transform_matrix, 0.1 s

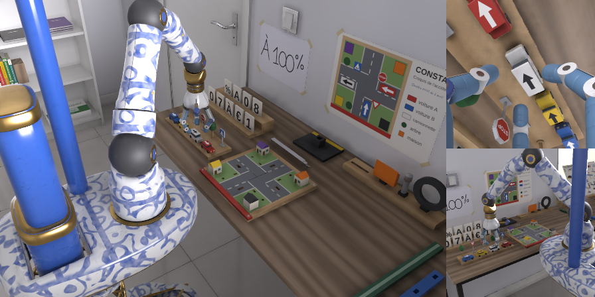R 404 308 65, 0 0 -100, -53 85 0, 51, tips 0 -34 147, 29 17 147, -29 17 147. Base. Camera -178 -778 827, 44 69 -57, 84 -54 0
matrix: -0.849 -0.529 0.003 0.404 -0.529 0.849 0.002 0.308 -0.004 0.000 -1.000 0.065; gripper: 0.051; thumb: 0.000 -0.034 0.147; index: 0.029 0.017 0.147; middle: -0.029 0.017 0.147
base: 0.000 0.000 0.000

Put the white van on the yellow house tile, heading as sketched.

matrix: -0.849 -0.528 0.004 0.405 -0.528 0.849 0.002 0.307 -0.005 0.000 -1.000 0.043; gripper: 0.042; thumb: 0.000 -0.029 0.147; index: 0.024 0.014 0.147; middle: -0.024 0.014 0.147
